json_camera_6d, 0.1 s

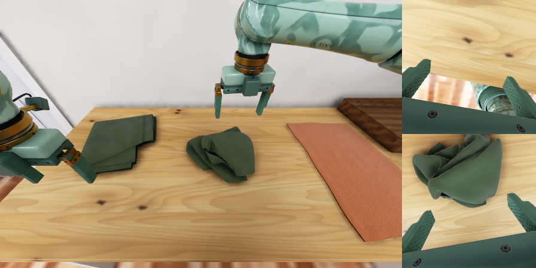R 107 -63 407, 1 69 73, 100 -8 6, 110. L -301 93 314, 0 73 68, 100 0 0, 110. Base. Head 0 43. Camera 1239, 0 -73 -68
{"right": {"position": [0.107, -0.063, 0.407], "rotation": [-0.099, -0.723, 0.683, 0.995, -0.078, 0.061], "gripper": 0.110}, "left": {"position": [-0.301, 0.093, 0.314], "rotation": [-0.001, -0.682, 0.731, 1.000, -0.001, 0.000], "gripper": 0.110}, "base": [0.000, 0.000, 0.000], "head": [0.001, 0.750]}

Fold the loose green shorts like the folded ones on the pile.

{"right": {"position": [0.101, -0.058, 0.406], "rotation": [-0.011, -0.696, 0.718, 1.000, -0.004, 0.011], "gripper": 0.110}, "left": {"position": [-0.301, 0.093, 0.313], "rotation": [-0.001, -0.683, 0.731, 1.000, -0.001, 0.000], "gripper": 0.110}, "base": [0.000, 0.000, 0.000], "head": [0.002, 0.750]}
